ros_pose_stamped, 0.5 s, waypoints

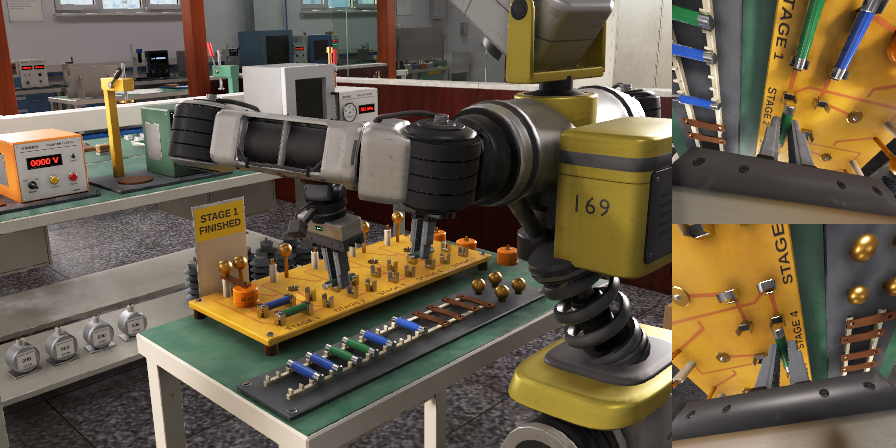R 407 -150 67, -1 17 -98, -100 -1 0, 12. L 406 61 67, 1 -17 -99, 100 1 1, 12. Base. Camera -460 820 483, 73 -63 -27, -66 -75 -3
right_pose: {position: {x: 0.4066, y: -0.1499, z: 0.0667}, orientation: {x: -0.708, y: 0.701, z: 0.064, w: 0.060}}
right_gripper: {position: 0.0124}
left_pose: {position: {x: 0.4058, y: 0.0612, z: 0.0667}, orientation: {x: 0.700, y: 0.709, z: -0.058, w: 0.063}}
left_gripper: {position: 0.0124}
base: {forward: 0.0000, left: 0.0000, turn_left: 0.000}

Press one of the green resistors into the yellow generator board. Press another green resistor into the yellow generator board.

right_pose: {position: {x: 0.4066, y: -0.1499, z: 0.0449}, orientation: {x: -0.708, y: 0.701, z: 0.064, w: 0.059}}
right_gripper: {position: 0.0003}
left_pose: {position: {x: 0.4050, y: 0.0611, z: 0.0441}, orientation: {x: 0.700, y: 0.709, z: -0.059, w: 0.063}}
left_gripper: {position: 0.0004}
base: {forward: 0.0001, left: 0.0000, turn_left: 0.000}
